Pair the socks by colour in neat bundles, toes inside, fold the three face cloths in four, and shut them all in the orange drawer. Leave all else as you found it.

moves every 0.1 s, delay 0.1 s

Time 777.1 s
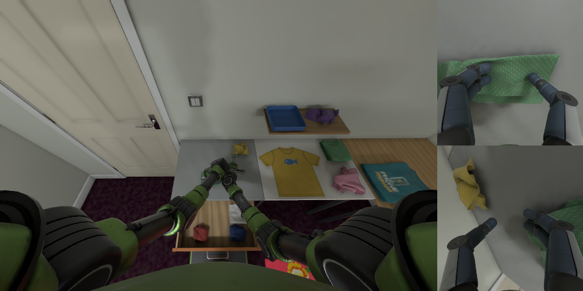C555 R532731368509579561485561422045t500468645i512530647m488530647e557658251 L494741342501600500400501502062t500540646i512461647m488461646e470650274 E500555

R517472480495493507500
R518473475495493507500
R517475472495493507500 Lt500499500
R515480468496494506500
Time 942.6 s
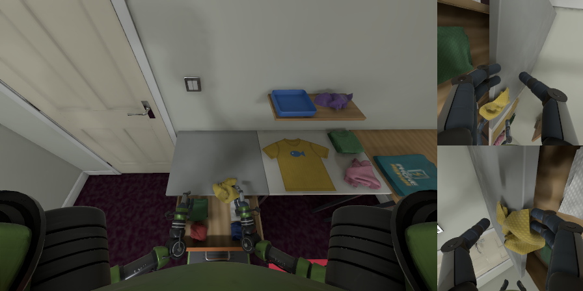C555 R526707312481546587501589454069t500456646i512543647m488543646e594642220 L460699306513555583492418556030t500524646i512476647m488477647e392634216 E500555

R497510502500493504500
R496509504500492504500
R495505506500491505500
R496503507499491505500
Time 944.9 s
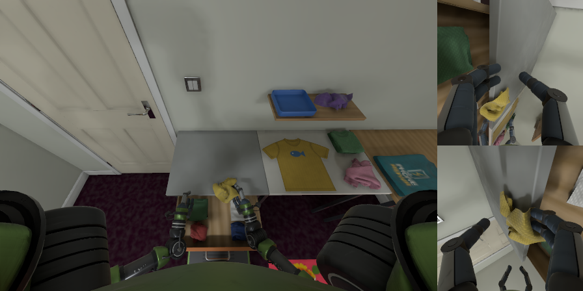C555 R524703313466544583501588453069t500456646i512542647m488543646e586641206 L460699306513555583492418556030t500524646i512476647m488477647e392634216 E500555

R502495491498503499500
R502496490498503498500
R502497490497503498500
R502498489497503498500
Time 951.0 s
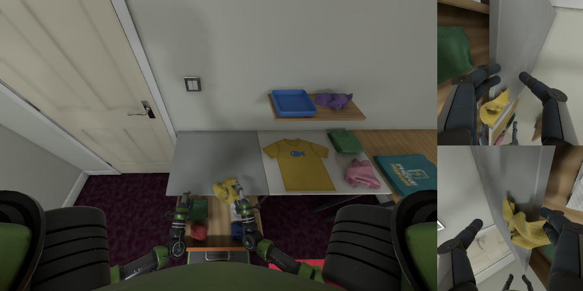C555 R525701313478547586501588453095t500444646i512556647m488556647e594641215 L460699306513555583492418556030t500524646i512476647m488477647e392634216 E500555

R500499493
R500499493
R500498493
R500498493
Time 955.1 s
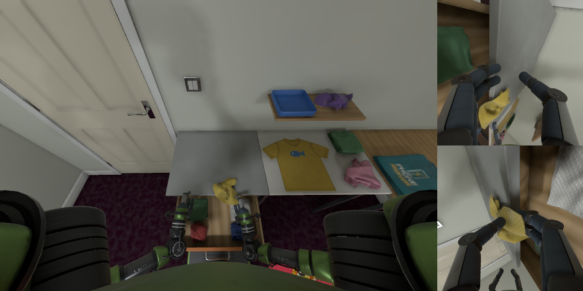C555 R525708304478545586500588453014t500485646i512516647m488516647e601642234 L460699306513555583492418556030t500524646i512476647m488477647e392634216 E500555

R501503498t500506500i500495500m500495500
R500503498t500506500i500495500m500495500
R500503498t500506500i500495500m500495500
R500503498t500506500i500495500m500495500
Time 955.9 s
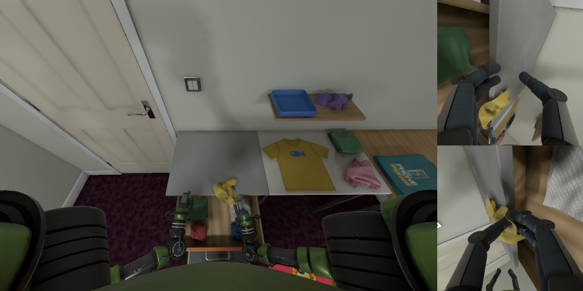C555 R525710303478546586500588453000t500494647i512508648m488508648e600642238 L460699306513555583492418556030t500524646i512476647m488477647e392634216 E500555

Rt500508497i500494498m500495498
Rt500513494i500491496m500492496
Rt500518492i500488494m500489494
Rt500518491m500488494
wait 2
R500494501499501500500i500487494
R499488503497502499500
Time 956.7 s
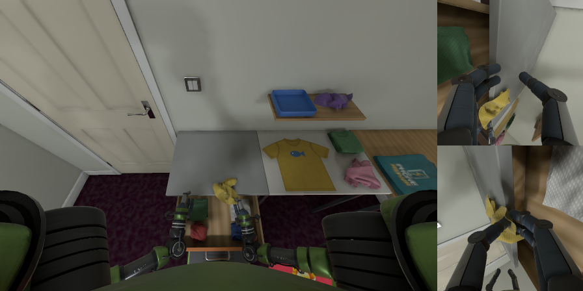C555 R525710303478546586500588453000t500494647i512507648m488507648e600642238 L460699306513555583492418556030t500524646i512476647m488477647e392634216 E500555

R498480505494504499500
R498473508491506499500
R498469511488506499500
R497466514486505500500
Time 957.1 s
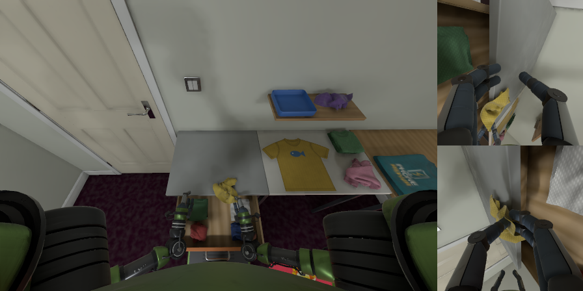C555 R524704305483552584499585447000t500494647i512507648m488507648e603640232 L460699306513555583492418556030t500524646i512476647m488477647e392634216 E500555

R497464517485504500500
R497464519484503500500
R498464521484502501500
R498465523484502501500
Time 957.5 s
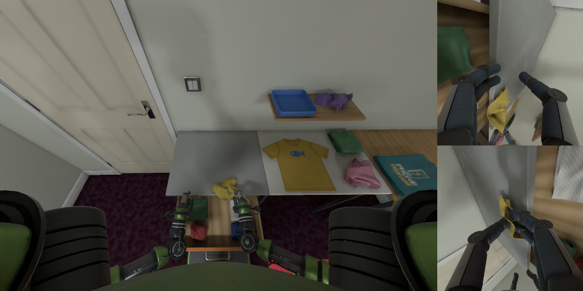C555 R523694310487567574496574433000t500494647i512507648m488507648e600638217 L460699306513555583492418556030t500524646i512476647m488477647e392634216 E500555

R497466526485502501500
R497468528485501501500
R497471531486500501500
R497473533487500501500
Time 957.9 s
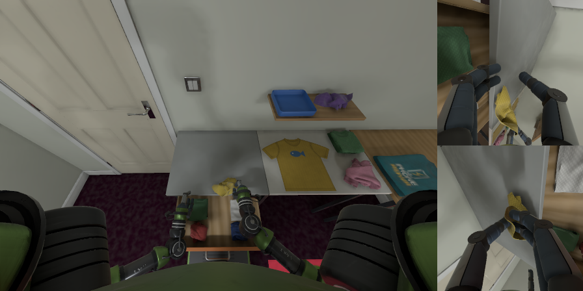C555 R523686317488579561493560420000t500494647i512507648m488507648e586644207 L460701304513555582492418556030t500524646i512476647m488477647e391636215 E500555

R497475534487500501500
R496476534486500500500
R497478534486500500500
R496479535486499500500
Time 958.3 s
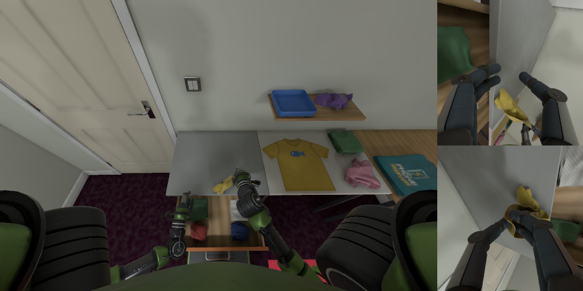C555 R522679326488586550492549413000t500494647i512507648m488507648e574649211 L460701304513555582492418556030t500524646i512476647m488477647e392636215 E500555

R497481535487499501500
R497483535487499501500
R498486534488500501500
R498488532488500501500
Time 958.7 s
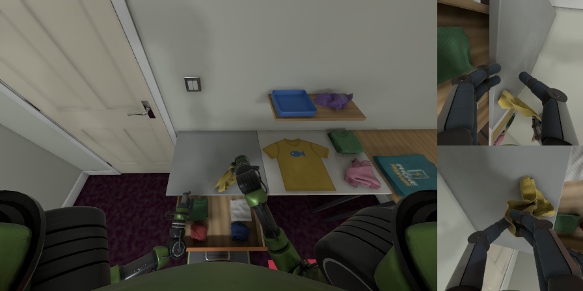C555 R521670340487593535493534406000t500494647i512507648m488507648e560654233 L460699306513555583492418556030t500524646i512476647m488477647e392634216 E500555

R499490527491500500500
R499491521493499500500
R499494513
R500497506
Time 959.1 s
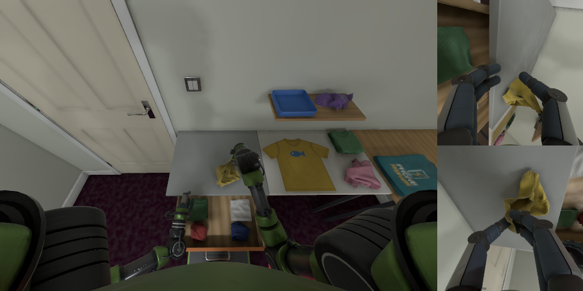C555 R520667349486596525493524403000t500495647i512507648m488507648e554655245 L460699306513555582492418556030t500524646i512476647m488477647e392634216 E500555

hold
hold
hold
hold
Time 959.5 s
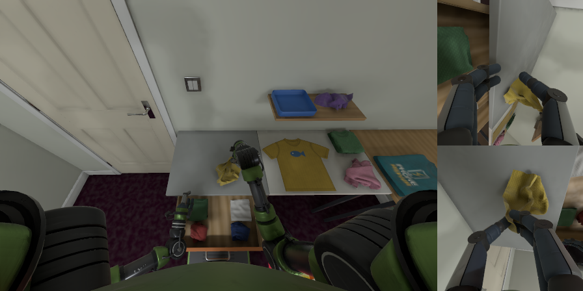C555 R520667350486596524493523403000t500495647i512507648m488507648e554654246 L460699306513555583492418556030t500524646i512476647m488477647e392634216 E500555

hold
hold
R501498499
R501494499e500494501 L501494499e501494499
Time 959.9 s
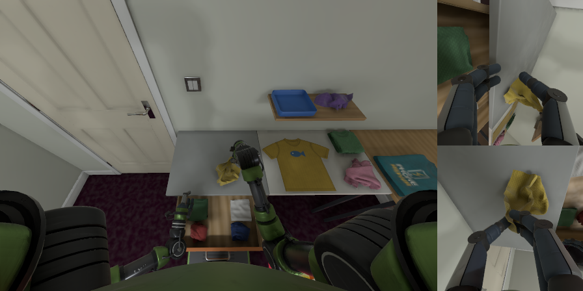C555 R520667350486596524493523403000t500495647i512507648m488507648e554654246 L460699306513555582492418556030t500524646i512476647m488477647e392634216 E500555

R501486499e500486501 L501486499e501486499
R500477500e500478501 L501476499e500478498
R500469499e499474503 L500469499e499472498
R500466499e499472503 L500466499e498470498
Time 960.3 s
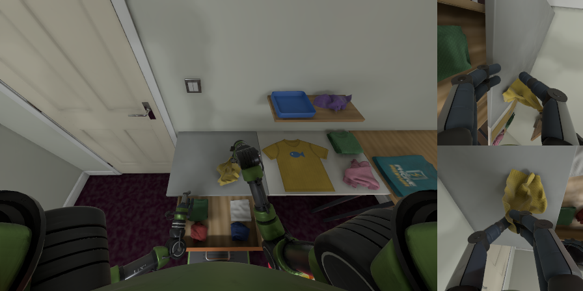C555 R520664350486596524493523403000t500495647i512507648m488507648e554651247 L460696306513555582492418556030t500524646i512476647m488477647e392630215 E500555

R501468499e499472502 L500468499e499471499
R501471499e500472501 L501471499e500472500
R501472499e500472501 L501472499e500472500
R501473499e500472500 L501473500e501473500
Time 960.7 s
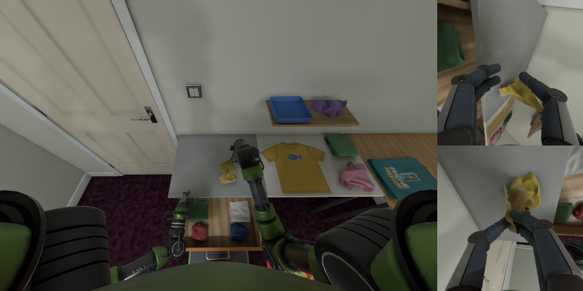C555 R520666351486596524493523403000t500495647i512507648m488507648e553654249 L460698307513555582492418556030t500524646i512476647m488477647e392632217 E500555

R501474499e500472499 L501474499e501473500
R501479499e501473497 L501479499e503475501
hold
hold
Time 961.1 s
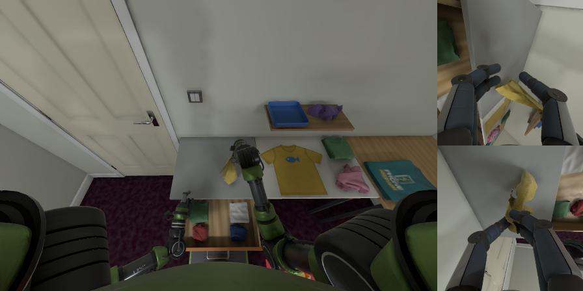C554 R522664350486596524493523403000t500495647i512507648m488507648e556652247 L462696307513555582492418556030t500524646i512476647m488477647e395631216 E500555

hold
hold
hold
hold
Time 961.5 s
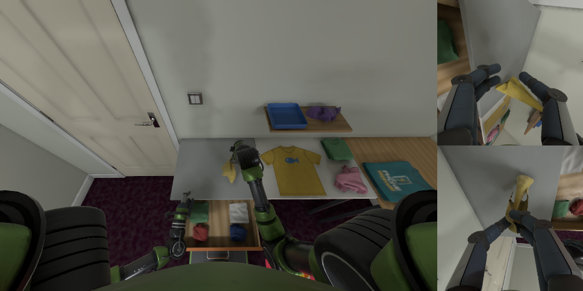C555 R522671350486596524493523403000t500495647i512507648m488507648e556658246 L462702306513555582492418556030t500524646i512476647m488477647e395637216 E500555

hold
hold
hold
hold
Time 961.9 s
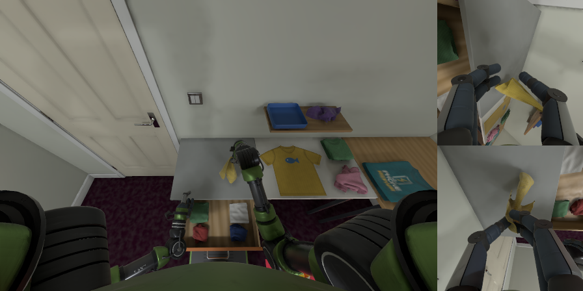C555 R522670350486596524493523403000t500495647i512507648m488507648e556658247 L462702306513555582492418556030t500524646i512476647m488477647e395637216 E500555

hold
hold
hold
hold
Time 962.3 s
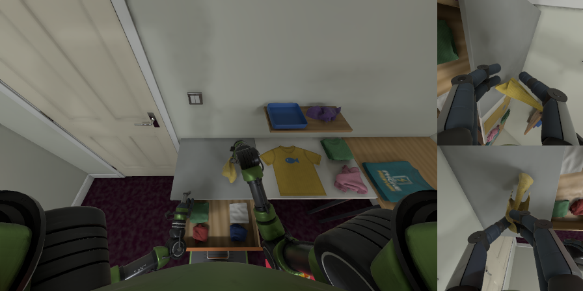C555 R522670350486596524493523403000t500495647i512507648m488507648e556658247 L462702306513555582492418556030t500524646i512476647m488477647e395637215 E500555

hold
hold
hold
hold
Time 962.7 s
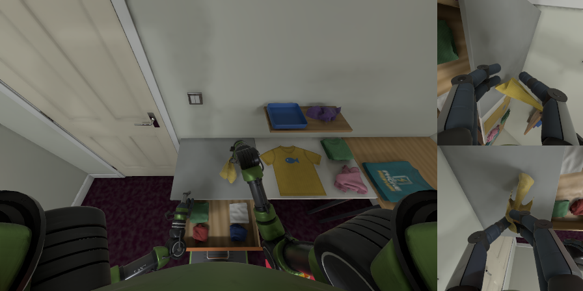C555 R522670350486596524493523403000t500495647i512507648m488507648e556658247 L462702306513555582492418556030t500524646i512476647m488477647e395637216 E500555

hold
hold
hold
hold
